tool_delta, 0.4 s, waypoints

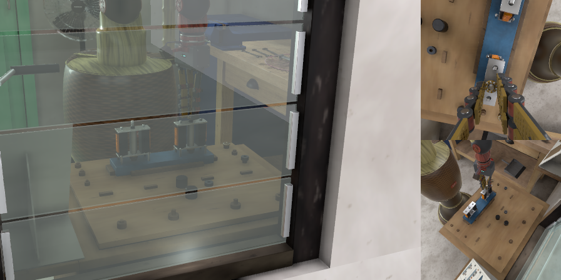R -40 437 1424, 0 100 -1, -62 1 78, 19. Base. Camera 596, 1 34 94, 100 -2 0

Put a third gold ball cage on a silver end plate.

R500501510500500500481 B500500500
